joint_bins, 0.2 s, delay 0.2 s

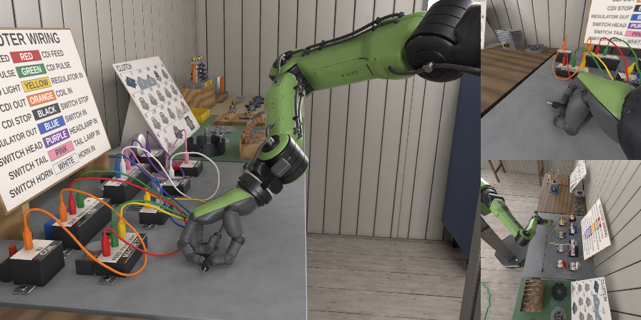R joints -38 77 131 -53 130, 411 -349 -5, 43 31 -85, 66 -75 6, 0, tips 19 35 105, 19 57 107, 6 43 72, -10 40 64. Torso joints 619. Base. Camera 794 157 358, -64 -71 -28, -74 67 0

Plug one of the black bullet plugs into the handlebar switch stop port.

124 141 134 119 141 1 128 128 128 128 128 128 128 128 127 128 128 127 129 128 128 128
